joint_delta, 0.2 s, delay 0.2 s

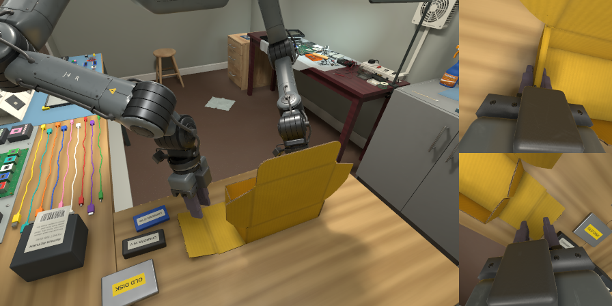R joints 50 42 -73 92 -64 -33 88, 490 -207 955, 21 8 -97, 60 -80 7, 32. L joints 16 15 -42 77 -3 -53 39, 557 104 875, 54 -6 -84, -15 -99 -3, 15. Torso joints 614. Base. Camera 847 -343 1437, -66 40 -64, 53 85 0

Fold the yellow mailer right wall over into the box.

R431581537539624516540489 L503501483479524518498496 T499 B500500500
